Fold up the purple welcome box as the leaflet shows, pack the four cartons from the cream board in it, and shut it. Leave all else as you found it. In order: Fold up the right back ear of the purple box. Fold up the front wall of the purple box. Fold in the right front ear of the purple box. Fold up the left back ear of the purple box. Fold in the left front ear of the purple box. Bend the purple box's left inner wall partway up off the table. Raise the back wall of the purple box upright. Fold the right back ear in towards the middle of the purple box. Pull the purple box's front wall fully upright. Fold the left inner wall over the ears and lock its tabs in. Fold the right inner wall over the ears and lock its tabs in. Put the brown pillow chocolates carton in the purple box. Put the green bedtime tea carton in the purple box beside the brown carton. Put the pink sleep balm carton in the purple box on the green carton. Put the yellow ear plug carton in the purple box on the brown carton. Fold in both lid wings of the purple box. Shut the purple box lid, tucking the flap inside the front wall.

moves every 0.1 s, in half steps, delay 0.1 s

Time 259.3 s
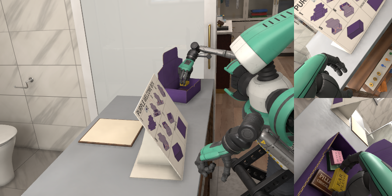C523 R549649654480598504447493416050t515511625i523576626m507576625r490542556l478542551e629608620 L540638420501600499579499439040t515481625i524426625m507426625r490460566l479461559e618640376

R499536498
R500516500
R500504500
hold
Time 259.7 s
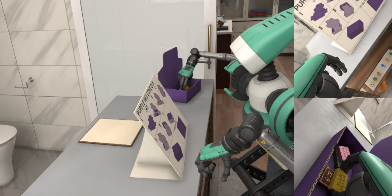C523 R549654654480598505447493416050t515511625i523576626m507576625r490542556l478542551e629609620 L540638420501600499579499439040t515481625i524426625m507426625r490460566l479461559e618640376

hold
Rt501506500i500497500m500497500
Rt500499500i500499500m500499500
Ri500501500m500501500
Rt500499500i500502500m500502500
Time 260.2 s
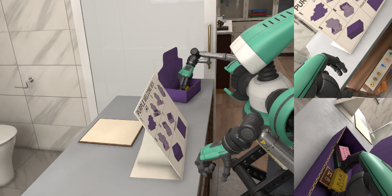C523 R549654654480598505447493416053t515509625i524577626m507577626r490542556l478542551e629609620 L540638420501600499579499439040t515481625i524426625m507426625r490460566l479461559e618640376

Rt500499500i500503500m500503500
Rt500498500i500503500m500503500
Rt500495500i500508500m500508500r500500503l500499503
Rt500497500r500499504
